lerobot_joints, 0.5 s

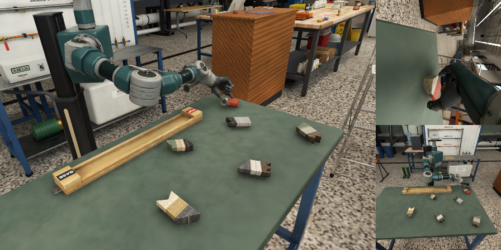R joints 78 41 -90 100 39 -43 -4, 655 -57 28, 62 -25 -74, 37 93 -1, 52, tips 15 1 124, 15 92 125, 6 44 74, -10 40 66, -21 39 60. Torso joints 630. Base. Camera 454 -1128 504, 1 87 -49, 100 -2 -3
{"j1.pos": 77.6, "j2.pos": 40.5, "j3.pos": -89.7, "j4.pos": 99.7, "j5.pos": 38.9, "j6.pos": -43.1, "j7.pos": -3.6, "grip.pos": 54, "thumb_x.pos": 15.4, "thumb_y.pos": 0.9, "thumb_z.pos": 124.3, "index_x.pos": 15.4, "index_y.pos": 92.2, "index_z.pos": 125.1, "middle_x.pos": 6.0, "middle_y.pos": 43.7, "middle_z.pos": 74.4, "ring_x.pos": -10.0, "ring_y.pos": 39.8, "ring_z.pos": 66.2, "little_x.pos": -21.0, "little_y.pos": 39.2, "little_z.pos": 60.0, "t1.pos": 629.7, "forward.pos": 0.0, "left.pos": 0.0, "turn_left.pos": 0.0}

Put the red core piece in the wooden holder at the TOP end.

{"j1.pos": 77.6, "j2.pos": 40.6, "j3.pos": -89.7, "j4.pos": 99.7, "j5.pos": 38.8, "j6.pos": -43.1, "j7.pos": -3.7, "grip.pos": 16, "thumb_x.pos": 15.3, "thumb_y.pos": 18.0, "thumb_z.pos": 123.9, "index_x.pos": 15.3, "index_y.pos": 71.5, "index_z.pos": 124.7, "middle_x.pos": 6.0, "middle_y.pos": 43.7, "middle_z.pos": 72.8, "ring_x.pos": -10.0, "ring_y.pos": 40.3, "ring_z.pos": 65.1, "little_x.pos": -21.1, "little_y.pos": 39.2, "little_z.pos": 58.5, "t1.pos": 629.7, "forward.pos": 0.1, "left.pos": 0.1, "turn_left.pos": 0.0}
